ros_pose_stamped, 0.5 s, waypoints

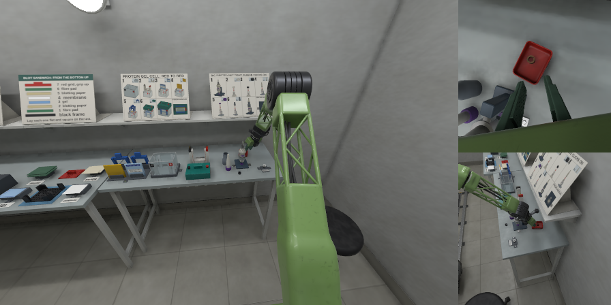R 1019 -62 865, 39 24 -89, 48 -88 -3, 33. Base. Camera 29 185 1447, 85 -9 -52, -11 -99 0
pose: {position: {x: 1.0189, y: -0.0622, z: 0.8647}, orientation: {x: -0.943, y: -0.236, z: -0.225, w: 0.071}}
gripper: {position: 0.0334}
base: {forward: 0.0000, left: 0.0000, turn_left: 0.000}

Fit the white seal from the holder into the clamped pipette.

pose: {position: {x: 0.9083, y: -0.1241, z: 0.8580}, orientation: {x: -0.998, y: -0.003, z: -0.064, w: 0.008}}
base: {forward: 0.0002, left: 0.0001, turn_left: 0.000}
